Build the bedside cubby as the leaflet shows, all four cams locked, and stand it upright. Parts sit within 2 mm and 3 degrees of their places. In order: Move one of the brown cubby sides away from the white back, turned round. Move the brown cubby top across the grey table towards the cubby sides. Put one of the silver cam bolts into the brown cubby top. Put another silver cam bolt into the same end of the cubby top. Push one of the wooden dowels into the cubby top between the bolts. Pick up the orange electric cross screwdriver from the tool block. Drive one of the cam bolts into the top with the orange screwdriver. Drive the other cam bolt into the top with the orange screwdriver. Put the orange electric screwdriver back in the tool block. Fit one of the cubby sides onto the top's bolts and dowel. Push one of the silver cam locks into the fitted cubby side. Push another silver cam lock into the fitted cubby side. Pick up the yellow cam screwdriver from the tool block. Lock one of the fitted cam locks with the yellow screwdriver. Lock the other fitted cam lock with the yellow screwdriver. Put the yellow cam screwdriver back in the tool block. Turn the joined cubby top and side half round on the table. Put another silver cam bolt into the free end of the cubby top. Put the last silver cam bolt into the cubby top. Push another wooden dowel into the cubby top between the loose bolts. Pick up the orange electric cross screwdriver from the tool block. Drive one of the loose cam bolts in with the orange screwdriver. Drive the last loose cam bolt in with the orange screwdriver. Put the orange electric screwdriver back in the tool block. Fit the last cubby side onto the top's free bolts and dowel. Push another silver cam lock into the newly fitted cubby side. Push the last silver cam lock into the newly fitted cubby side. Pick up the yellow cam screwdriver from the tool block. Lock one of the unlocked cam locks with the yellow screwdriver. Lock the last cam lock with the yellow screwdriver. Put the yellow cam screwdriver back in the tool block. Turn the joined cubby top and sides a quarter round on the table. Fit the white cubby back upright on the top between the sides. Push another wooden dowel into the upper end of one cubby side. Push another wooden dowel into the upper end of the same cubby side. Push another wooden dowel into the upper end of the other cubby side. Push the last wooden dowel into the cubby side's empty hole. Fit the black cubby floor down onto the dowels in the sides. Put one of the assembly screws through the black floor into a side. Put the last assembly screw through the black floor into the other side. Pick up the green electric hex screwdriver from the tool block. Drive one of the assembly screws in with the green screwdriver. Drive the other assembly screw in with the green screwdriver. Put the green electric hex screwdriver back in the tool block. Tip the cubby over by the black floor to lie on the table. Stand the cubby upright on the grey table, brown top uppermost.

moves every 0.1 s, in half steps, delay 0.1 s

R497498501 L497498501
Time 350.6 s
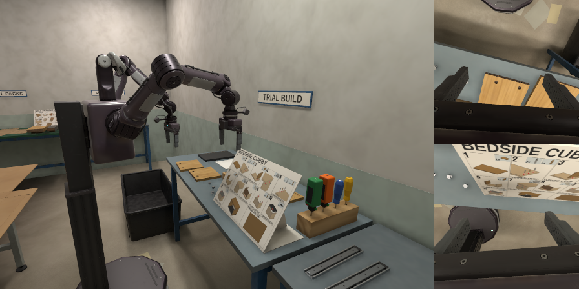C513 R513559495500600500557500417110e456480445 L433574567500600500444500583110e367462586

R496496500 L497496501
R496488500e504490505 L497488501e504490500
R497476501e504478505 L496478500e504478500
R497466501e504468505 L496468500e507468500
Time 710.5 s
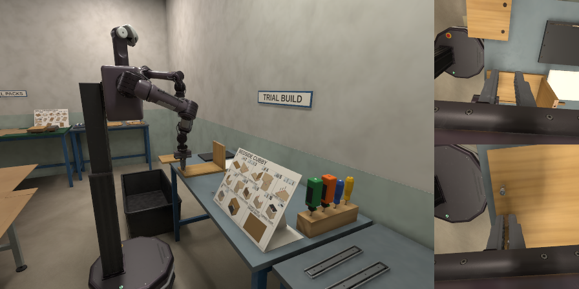C513 R442627607500600500592500540006e460521545 L432546671499600500591501541022e362466688

R500514497
hold
hold
hold
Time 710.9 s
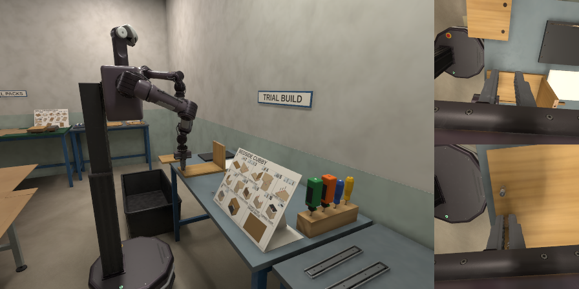C513 R442628607500600500591500540006e460522545 L432546671499600500591501541022e362466688

R499504496
R499500496500500500516
R499498496
hold
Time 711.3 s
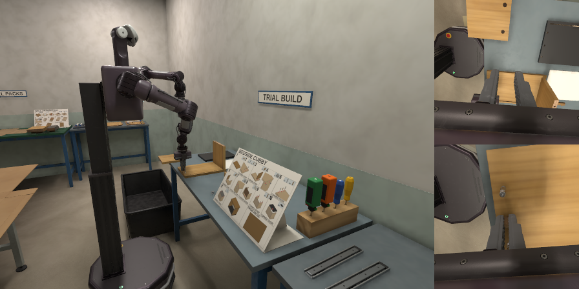C513 R442628607500600500591500540006e460522545 L432546671499600500591501541022e362466688

hold
hold
hold
R502494499
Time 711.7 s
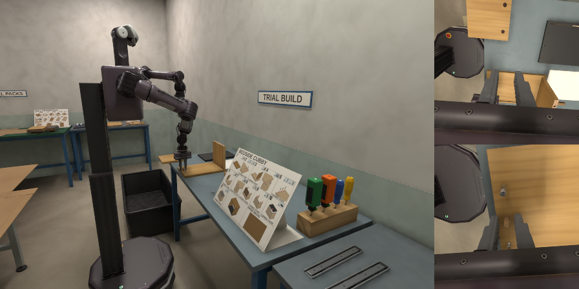C513 R442628606500600500591500540022e460522544 L432546671499600500591501541022e362466688

R500474500
R499454498e513474500
R497466497
R499488496
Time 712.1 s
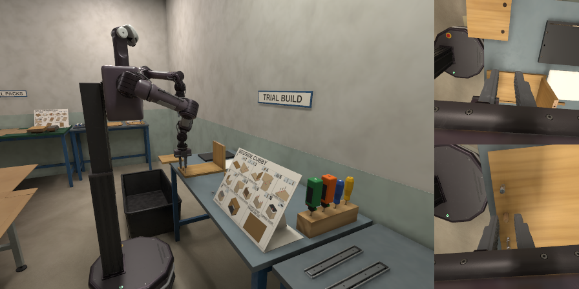C513 R442623607500600500591500540022e462519544 L432546671499600500591501541022e362466688

hold
hold
R499502498500500500478
R499504498502500499500
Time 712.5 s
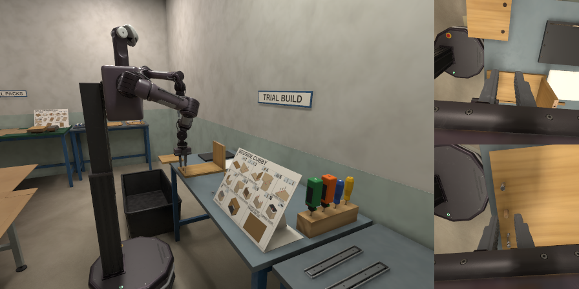C513 R442622607500600500591500540022e462518544 L432546671499600500591501541022e362465688

hold
R497502497
R497506497
R500510497
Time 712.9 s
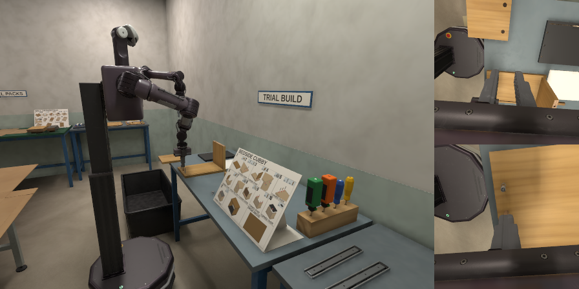C513 R442623607500600500591500540000e462519544 L432546671499600500591501541022e362465688

R500512497
R499514498
R497516497
R497522497
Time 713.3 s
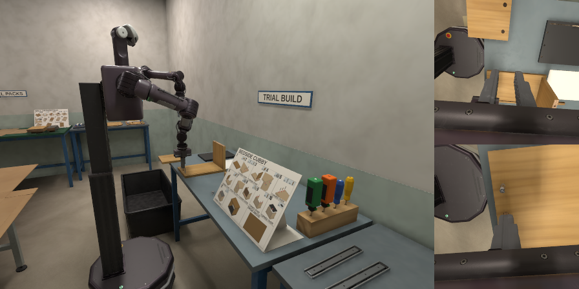C513 R442624607500600500591499540000e461520544 L432546671499600500591501541022e362465688

R497526497
R497528497
R497516497
R497500497
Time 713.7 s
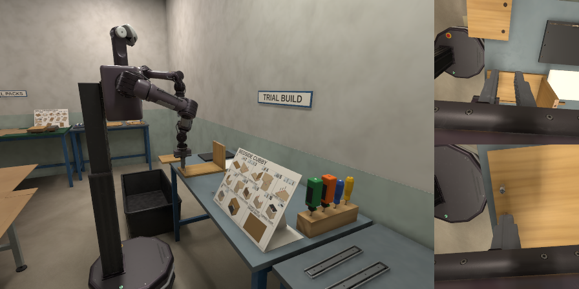C513 R442625607501600501591499540000e461520545 L432546671499600500591500540022e362465688

R497484497
R497470497500500500522
R498474494
hold
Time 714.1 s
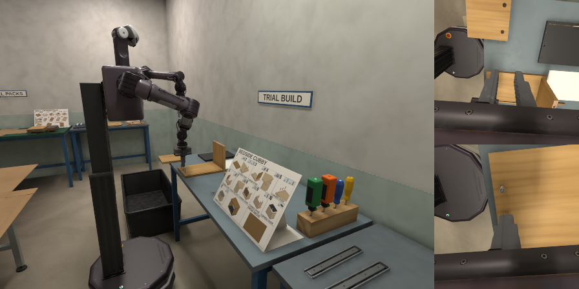C513 R442621607500600500591500541000e462519544 L432546671499600500591501541022e362466688

hold
hold
hold
hold
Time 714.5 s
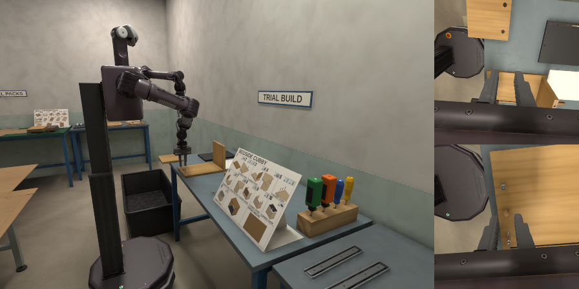C513 R442621607500600500591500540022e462518543 L432546671499600500591501541022e362465688

hold
hold
hold
R499470498
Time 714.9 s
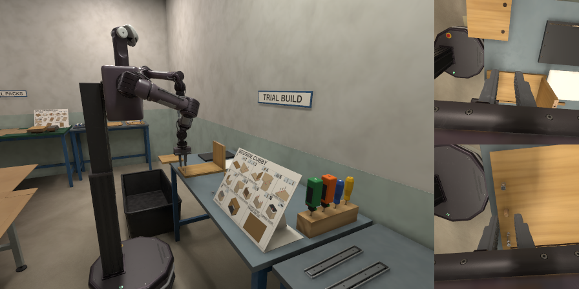C513 R442621607500600500591500541022e462518543 L432546671499600500591501541022e362465688

R499446498
R499460498
R499486496
hold
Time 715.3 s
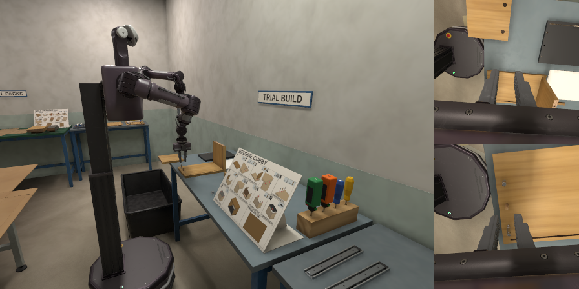C513 R441613607500600500591500541022e464515543 L432546671499600500591501541022e362465688

hold
R499500498 B500499501
B500493509
B499481524
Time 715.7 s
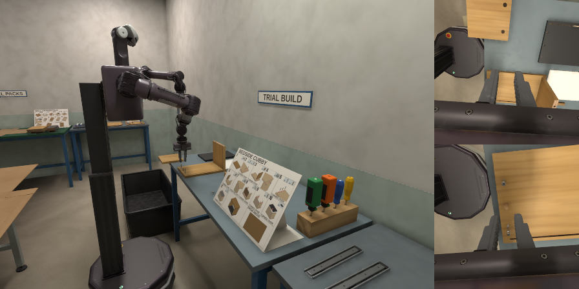C513 R442613607500600500591500541022e465515543 L431546671499600500591501541022e361465687

B499468540
L500496487502500499500 B499457553
B499450561
B499446566
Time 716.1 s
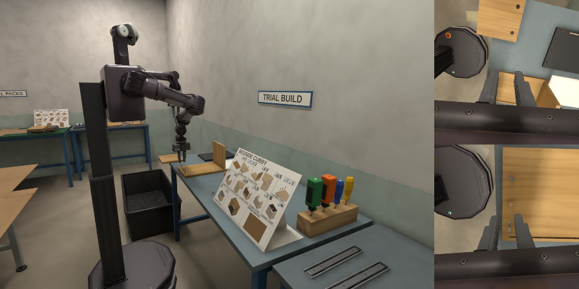C513 R441613603500600500585500553022e471515542 L422546666500600500585500553022e353465676

B500447566
B500451562
B499459552
B499469539
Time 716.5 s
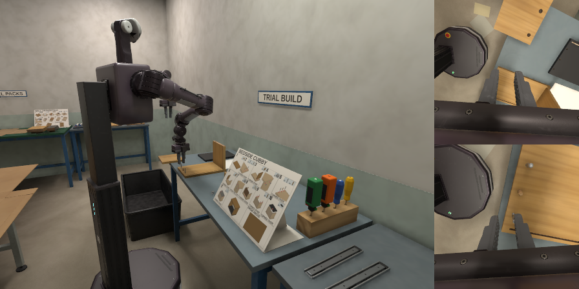C513 R441613597500600500573500568022e481515544 L411546654500600500573500568022e339466651

L496498499 B500482524
B499492511
B496492512
B491482526
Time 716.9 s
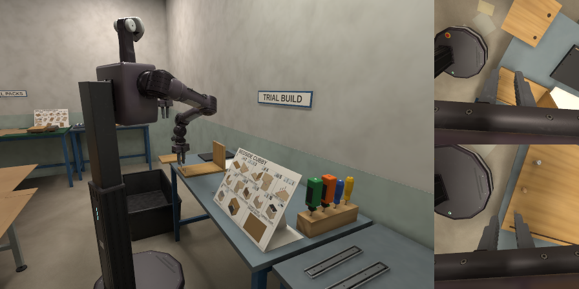C513 R441613595500600500568500573022e486515545 L407546651500600500568500573022e335466640

B486469543
B482459555
B479453563
B479450567
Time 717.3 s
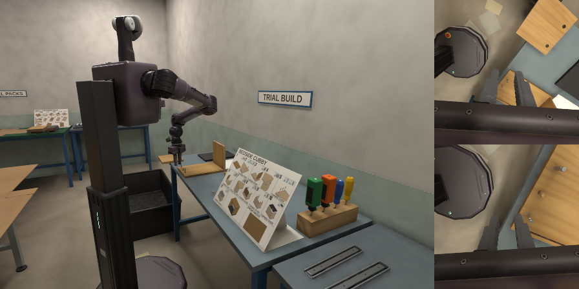C513 R435613586500600500555500583022e489515544 L392545635500600500555500583022e323465613

B480452565
B482458558
B485466548
B490476534
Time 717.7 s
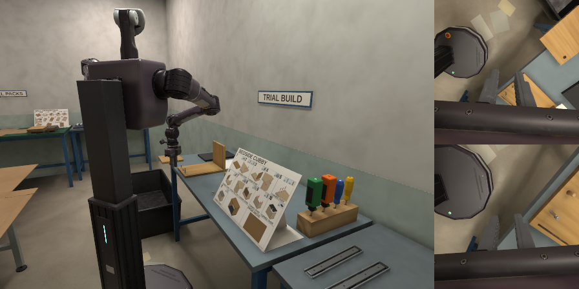C513 R432613577500600500541500591022e490515544 L381545618500600500541500591022e318466588

B495488517
hold
hold
hold
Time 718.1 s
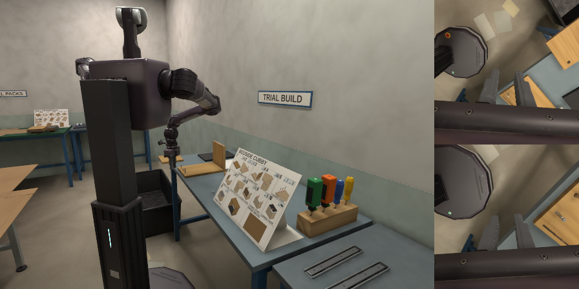C513 R431613574500600500537500593022e491515545 L379546613500600500537500593022e316466576

hold
hold
hold
hold
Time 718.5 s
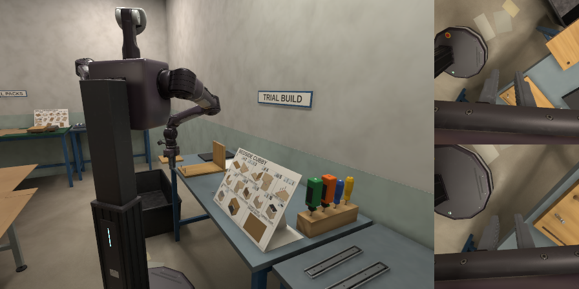C513 R430613575500600500537500593022e492515545 L378546614500600500537500593022e316466577

hold
hold
hold
E491500
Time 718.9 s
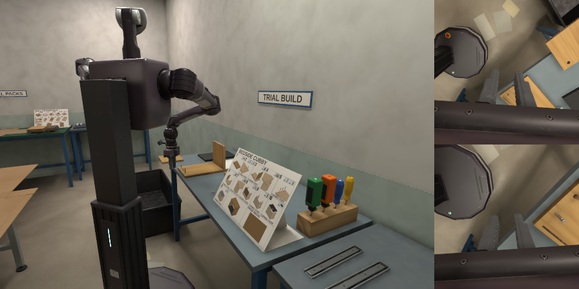C513 R430613575500600500537500593022e491515545 L378546614500600500537500593022e316466577

E467500
E434500
E402500
E379500
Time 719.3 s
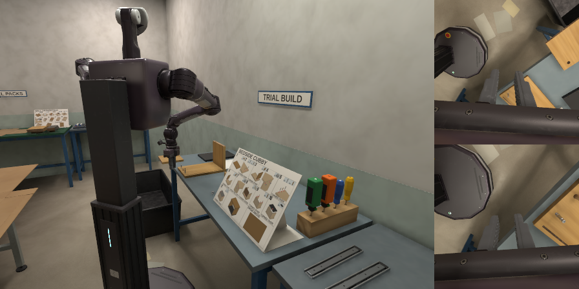C513 R431613575500600500537500593022e492515545 L378546614500600500537500593022e316466576

E369500
E376500
E397500
E431500
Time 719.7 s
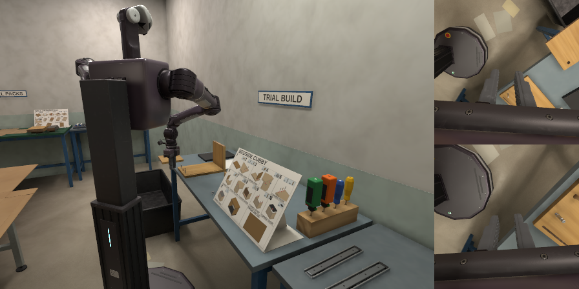C513 R431613575500600500537500593022e492515545 L378546614500600500537500593022e316466577

hold
hold
hold
hold
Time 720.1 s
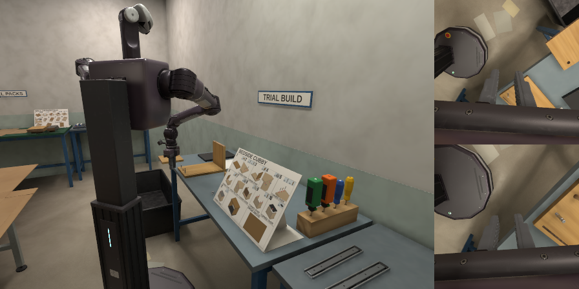C513 R431613575500600500537500593022e492515545 L378546614500600500537500593022e316466577

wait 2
R504498496500502500540
R518492492500508500540
R535486486500516500540
R553478478500524500540
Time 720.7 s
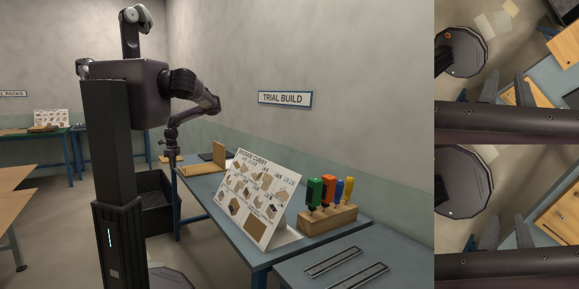C513 R432613574500600500539500592022e493515544 L378546614500600500537500593022e316466577

R568474473500532500537
R575472472500536500500
R575472472500536500500e565470465
R572470472500536500500e561456466
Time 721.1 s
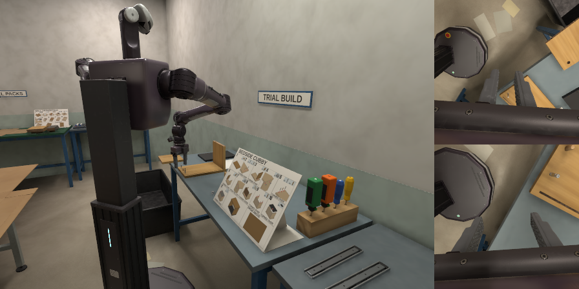C513 R446608569500600500559500581070e507513537 L379546614500600500537500593022e316466577

R572470472500536500500e558466458
R572472472500534500500e556480448
R574472473500534500500e556480443
R575472472500536500500
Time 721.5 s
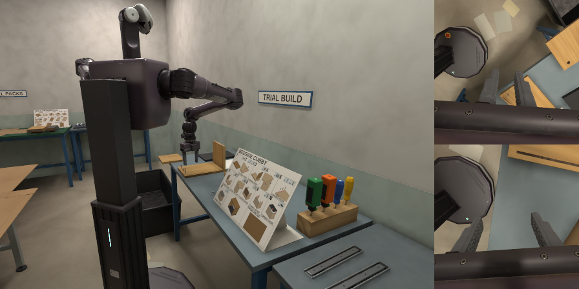C513 R462601564500600500579500562070e520506527 L378546614500600500537500593022e316466576

R574472470500536500500
R574472470500536500500e540472439
R574472473500536500500e535462442
R574472473499534499500e532468439 L500498497
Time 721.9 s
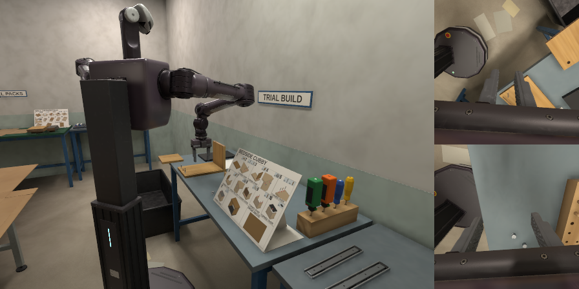C513 R479595558500600501593500537070e531500513 L379546614500600500537500593022e316466576

R572472472499534499500e527478435
R572472472500536500500e522478435
R572472472500536500500e519484433
R572470472500536500500e513486436
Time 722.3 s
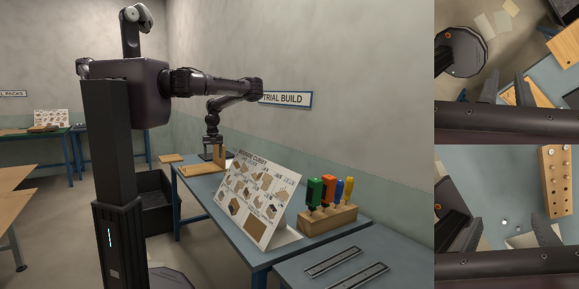C513 R495589552500600500599500511070e538494498 L379546614500600500537500593022e316465577

R574470473500536500500
R574472473500534500500
R572472472500534500500
R572472469499536499500
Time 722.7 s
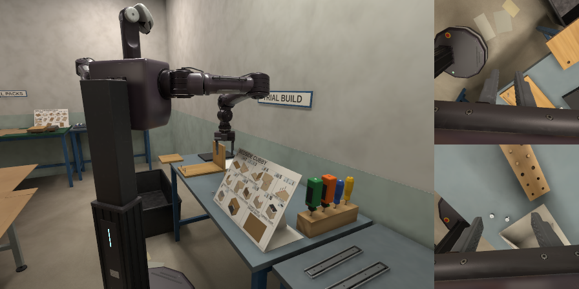C513 R512583546500600500599500483070e540491482 L379546613500600500537500593022e316466576

R575472466499536499500
R578476457500534500500
R579480447500532500500
R575486433500526500500
